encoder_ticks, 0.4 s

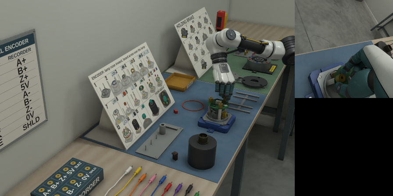R joints 30 33 78 68 -104 -75, 474 -362 111, 0 0 -100, 18 98 0, 7, tips 15 31 124, 15 62 126, 6 44 74, -10 40 66, -21 39 59. Torso joints 453. Base. Camera 1256 756 797, -33 -82 -46, -93 37 0
2385,2427,2936,2825,869,1190,7,15,31,124,15,62,126,6,44,74,-10,40,66,-21,39,59,453,0,0,2048

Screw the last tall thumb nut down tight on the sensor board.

2342,2450,2988,2839,935,1283,0,16,43,121,18,47,122,6,44,72,-10,40,64,-21,39,57,453,0,0,2048
